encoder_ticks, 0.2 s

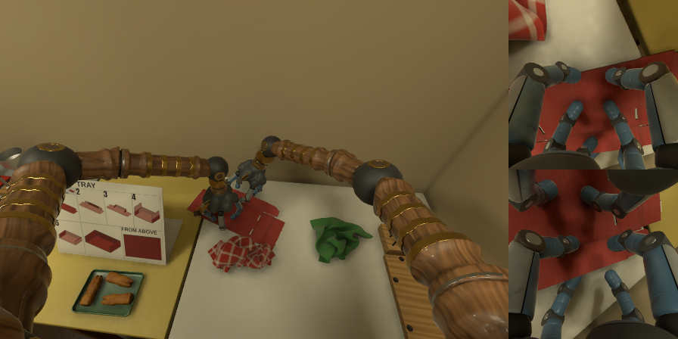R joints 8 70 -101 50 110 -56 19, 769 122 37, -11 46 -88, 97 23 0, 62, tips 0 -41 179, 41 0 179, 0 40 179, -43 1 179. L joints 38 79 -117 94 76 -65 -19, 646 175 21, -2 1 -100, -16 99 1, 57, tips 0 38 179, 38 0 179, -2 -38 179, -38 -2 178. Torso joints 481. Base. Camera 115 7 867, 69 5 -72, 8 -100 0
2134,2850,894,2618,3298,1409,2267,62,0,-41,179,41,0,179,0,40,179,-43,1,179,2482,2943,715,3123,2915,1303,1834,57,0,38,179,38,0,179,-2,-38,179,-38,-2,178,481,0,0,2048

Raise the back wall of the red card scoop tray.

2137,2853,895,2626,3298,1406,2274,62,0,-41,179,41,0,179,0,41,179,-41,-1,179,2463,2933,706,3094,2923,1293,1826,66,0,38,179,38,0,178,-6,-48,184,-49,-9,182,480,0,0,2048
